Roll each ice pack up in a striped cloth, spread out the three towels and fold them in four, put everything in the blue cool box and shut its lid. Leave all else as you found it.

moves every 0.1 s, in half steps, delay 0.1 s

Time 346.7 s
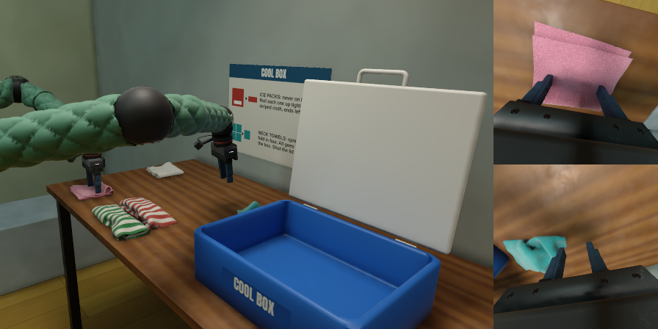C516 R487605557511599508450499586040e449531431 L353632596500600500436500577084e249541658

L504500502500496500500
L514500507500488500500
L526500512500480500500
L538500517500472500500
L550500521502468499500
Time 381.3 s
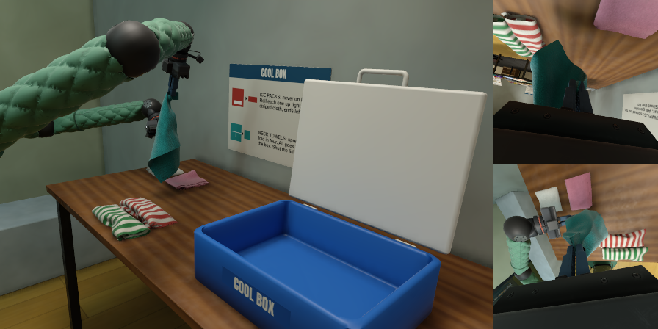C516 R432536595478595524563532430005e437498455 L425589610546562436581500558004e276578652

R472498498 L438472530511498506500e463472516
R470496496499498498500 L437470528511496506500
R470496499 L437472528511496509500
R469496501499498498500 L439472527511498509500
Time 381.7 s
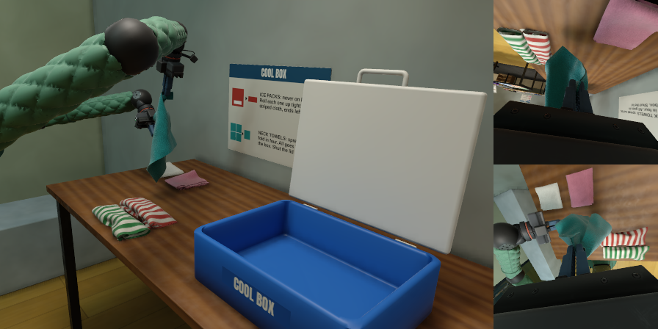C516 R427536595479595523565531430005e436497455 L413584616544568442580499560004e265570656

R467498499499498498500 L439472527511498509500e467468510
R464500502499498498500 L437472525512498511500
R460500503497498500500 L436470524512500511500
R457502503497498500500 L435474522510500512500
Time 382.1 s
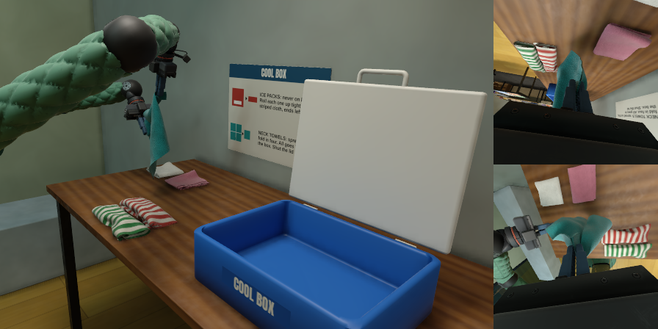C516 R420537595480595522566530431005e435496456 L400578622540576449579500562004e255563659

R454504502 L433474524510498512500e463472506
R451506505499498498500 L430472521512498511500e467468505
R449506505 L430470521512500511500e466468503
R449508505497498500500 L431472518512500511500
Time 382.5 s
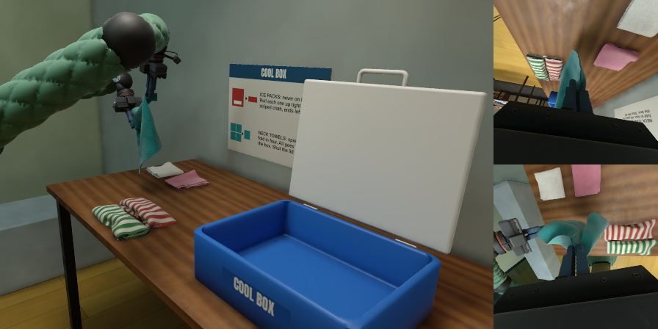C516 R411538596480596520567529432005e434494458 L386573626534583456578501562004e246556660

R449508505497498500500e492492533 L432474519512498511500
R449508505497498500500 L432474516510498512500
R446508502497498500500 L431474515512498514500
R446510499497498500500 L432476514513500512500
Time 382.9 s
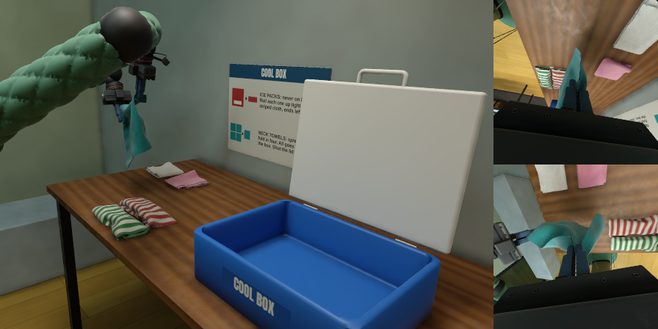C516 R400541597480596518568527432005e432491461 L372568630527589463577503563004e236549661

R446508499499498498500 L435474511512500511500
R448510498497496500500 L433474508512500514500e469478498
R446510496497496500500 L431474506512500516500e475470495
R445512495497496500500 L431476506510500518500
